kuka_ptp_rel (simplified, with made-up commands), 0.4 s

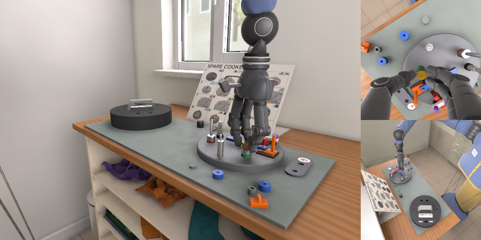R joints 107 47 -115 106 -73 8 73, 751 -305 74, 1 4 -100, 27 96 4, 22, tips 0 -23 176, 15 22 178, -15 22 178. Torso joints 715. Base. Camera 362 -701 278, 43 86 -27, 89 -45 -1

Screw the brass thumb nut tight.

PTP_REL {A1 2.80, A2 -1.80, A3 -4.53, A4 -0.95, A5 2.21, A6 2.85, A7 -40.40}
GRIP(23.3)
